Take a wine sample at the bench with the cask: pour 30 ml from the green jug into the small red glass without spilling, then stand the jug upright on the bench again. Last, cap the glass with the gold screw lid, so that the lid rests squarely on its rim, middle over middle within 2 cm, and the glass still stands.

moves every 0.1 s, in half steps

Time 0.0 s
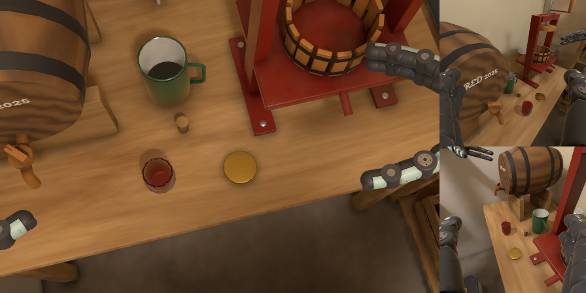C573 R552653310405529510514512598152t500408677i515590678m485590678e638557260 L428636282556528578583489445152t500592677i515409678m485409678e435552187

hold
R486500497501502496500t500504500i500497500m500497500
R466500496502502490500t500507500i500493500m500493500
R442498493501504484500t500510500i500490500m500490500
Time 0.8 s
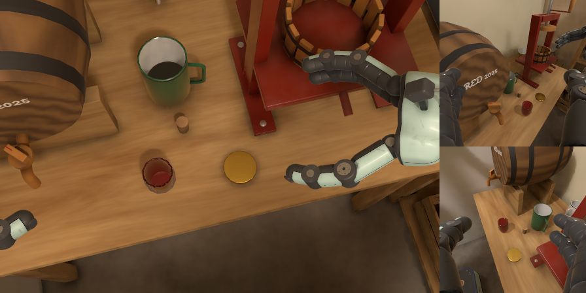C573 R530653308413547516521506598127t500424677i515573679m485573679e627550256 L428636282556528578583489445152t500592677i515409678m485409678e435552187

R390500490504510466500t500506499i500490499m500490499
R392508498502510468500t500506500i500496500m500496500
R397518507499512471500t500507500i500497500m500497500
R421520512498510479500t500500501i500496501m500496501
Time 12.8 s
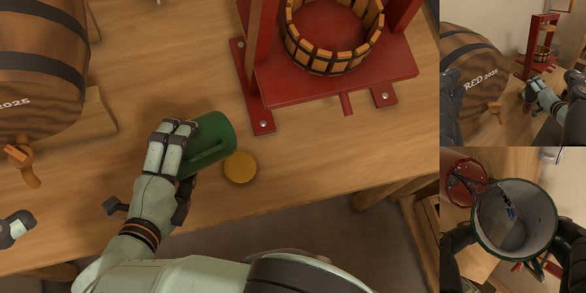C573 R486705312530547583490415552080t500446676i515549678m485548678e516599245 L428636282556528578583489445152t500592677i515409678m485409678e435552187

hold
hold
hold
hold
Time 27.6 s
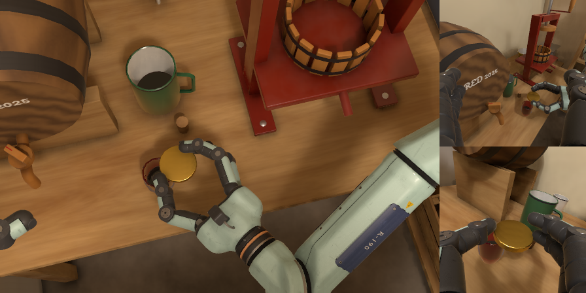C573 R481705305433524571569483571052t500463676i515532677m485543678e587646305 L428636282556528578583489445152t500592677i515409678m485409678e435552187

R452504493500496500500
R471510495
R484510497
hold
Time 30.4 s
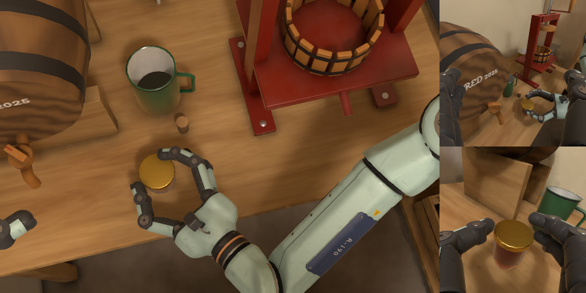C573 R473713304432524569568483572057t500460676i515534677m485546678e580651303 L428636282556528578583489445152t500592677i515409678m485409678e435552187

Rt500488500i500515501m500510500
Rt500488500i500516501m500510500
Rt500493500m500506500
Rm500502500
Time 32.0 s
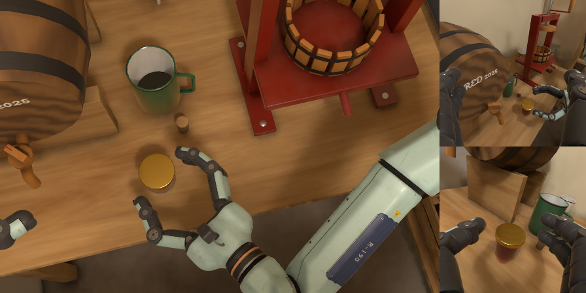C573 R479703297432524569567483572083t500446676i515552678m485553678e585649305 L428636282556528578583489445152t500592677i515409678m485409678e435552187

R532462467
R526472472
R515486484
hold
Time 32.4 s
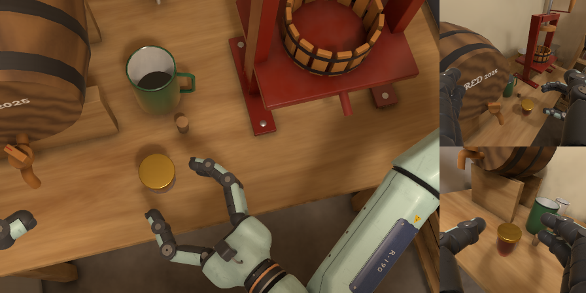C573 R485697291432524569567483572083t500446676i515552678m485553678e589651305 L428636282556528578583489445152t500592677i515409678m485409678e435552187

hold
hold
hold
hold
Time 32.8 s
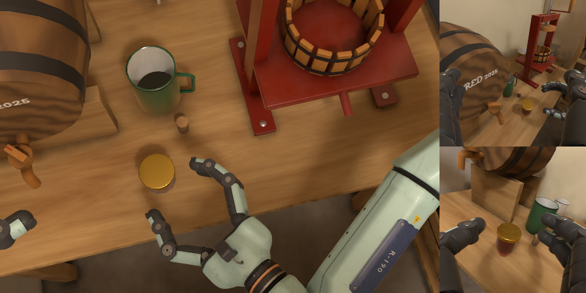C573 R485697291432524569568483572083t500446676i515552678m485553678e589651305 L428636282556528578583489445152t500592677i515409678m485409678e435552187

R500502500
hold
hold
hold
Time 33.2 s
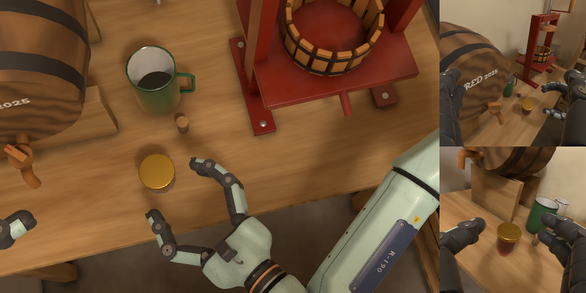C573 R485698291432524569568483572083t500446676i515552678m485553678e589651305 L428636282556528578583489445152t500592677i515409678m485409678e435552187

hold
hold
hold
hold
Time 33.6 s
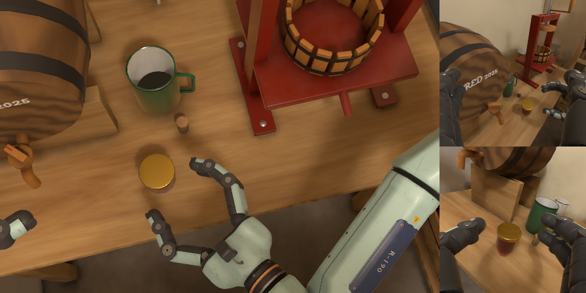C573 R485698291432524569568483572083t500446676i515552678m485553678e589651305 L428636282556528578583489445152t500592677i515409678m485409678e435552187

hold
hold
hold
hold
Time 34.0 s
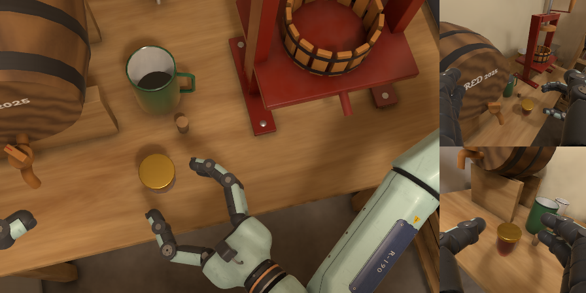C573 R485698291432524569568483572083t500446676i515552678m485553678e589651305 L428636282556528578583489445152t500592677i515409678m485409678e435552187

hold
hold
hold
hold
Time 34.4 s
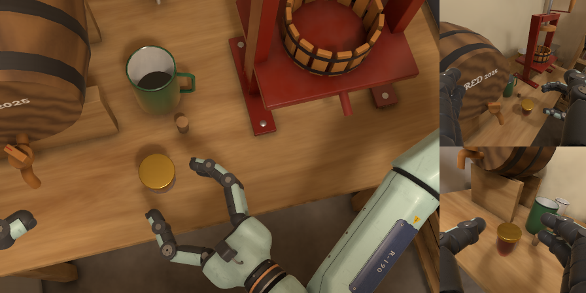C573 R485698291432524569568483572083t500446676i515552678m485553678e589651305 L428636282556528578583489445152t500592677i515409678m485409678e435552187

done
